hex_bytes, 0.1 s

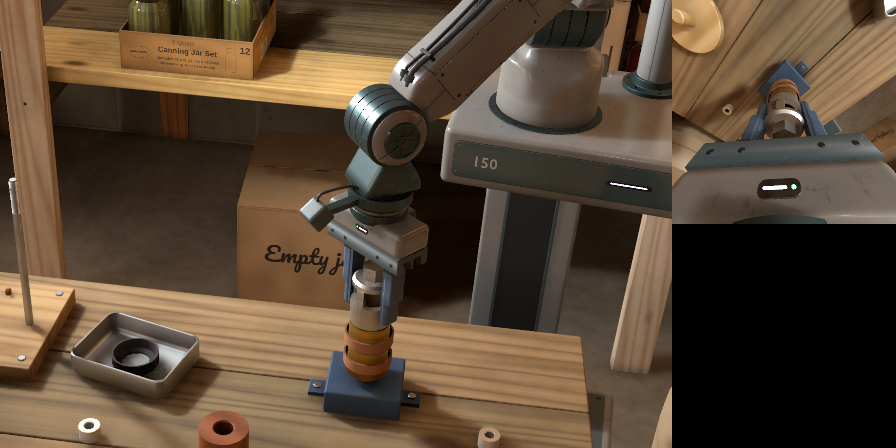R 75 740 1037, -1 100 -1, -68 0 74, 46. Base. Camera 879, 3 52 85, 100 -5 0

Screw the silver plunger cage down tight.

8008008007FE7FF7F97A3800800800
